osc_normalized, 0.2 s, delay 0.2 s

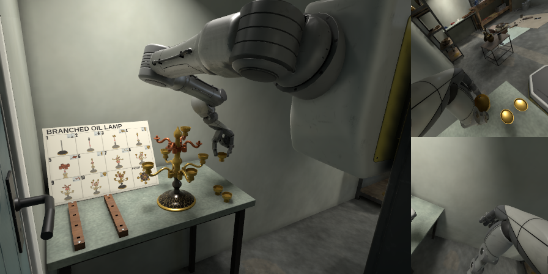R 564 -321 468, 2 8 -100, 99 -13 1, 104, tips 9 -10 133, 25 112 135, 7 113 135, -11 113 131. L 626 -16 171, -13 12 -98, 7 99 11, 24, tips 14 -21 134, 16 -75 136, 7 -49 68, -11 -47 60. Base. Camera -258 509 543, 86 -43 -28, -43 -90 5

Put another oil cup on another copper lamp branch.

[0.000, 0.000, 0.000, 0.000, 0.000, 0.000, -1.00, 0.000, 0.000, 0.000, 0.000, 0.000, 0.000, 0.000, 0.000, 0.000, 0.000, 0.000, 0.000, -0.033, 0.216, 0.272, 0.012, 0.004, -0.225, 0.82, 0.000, 0.000, 0.000, 0.000, 0.000, 0.000, 0.000, 0.000, 0.000, 0.000, 0.000, 0.000, 0.000, 0.000, 0.000]
